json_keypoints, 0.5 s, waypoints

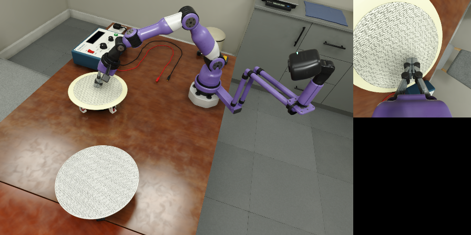R 456 -128 104, 43 -17 -89, 82 -35 46, 0. Camera 605 637 757, -41 -55 -73, -87 47 13
{"arm": {"points": [404.5, -106.8, 210.6, 448.0, -124.1, 99.6, 464.3, -131.0, 108.9]}}

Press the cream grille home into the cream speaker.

{"arm": {"points": [405.5, -106.9, 212.1, 441.8, -121.4, 97.3, 470.6, -133.7, 113.3]}}
